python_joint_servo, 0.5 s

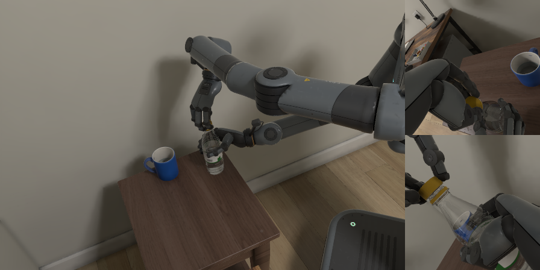R joints 15 8 -28 66 -125 -8 -136, 642 52 112, 51 84 -18, 86 -52 0, 29, tips 17 22 122, 25 68 124, 6 68 124, -15 75 120. L joints 88 13 -77 38 -119 106 -61, 639 31 221, -4 0 -100, -14 -99 1, 19, tips 17 -30 123, 25 -62 124, 6 -70 125, -14 -61 121. Torso joints 515. Camera 204 855 987, 36 -66 -66, -92 -38 -13
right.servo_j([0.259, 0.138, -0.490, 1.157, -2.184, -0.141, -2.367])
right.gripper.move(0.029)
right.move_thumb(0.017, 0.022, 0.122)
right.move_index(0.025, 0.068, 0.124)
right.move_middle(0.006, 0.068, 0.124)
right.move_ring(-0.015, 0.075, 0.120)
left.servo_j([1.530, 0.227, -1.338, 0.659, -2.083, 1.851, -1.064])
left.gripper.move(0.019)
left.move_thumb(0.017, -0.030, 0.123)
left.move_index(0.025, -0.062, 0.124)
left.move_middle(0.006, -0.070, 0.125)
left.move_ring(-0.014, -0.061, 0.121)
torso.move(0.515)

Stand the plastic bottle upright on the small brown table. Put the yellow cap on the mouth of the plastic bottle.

right.servo_j([0.259, 0.136, -0.488, 1.157, -2.184, -0.138, -2.370])
right.gripper.move(0.014)
right.move_thumb(0.020, 0.046, 0.117)
right.move_index(0.025, 0.055, 0.121)
right.move_middle(0.006, 0.061, 0.121)
right.move_ring(-0.016, 0.071, 0.120)
left.servo_j([1.513, 0.587, -1.427, 1.299, -2.143, 1.460, -1.540])
left.gripper.move(0.003)
left.move_thumb(0.021, -0.066, 0.106)
left.move_index(0.024, -0.044, 0.116)
left.move_middle(0.006, -0.053, 0.118)
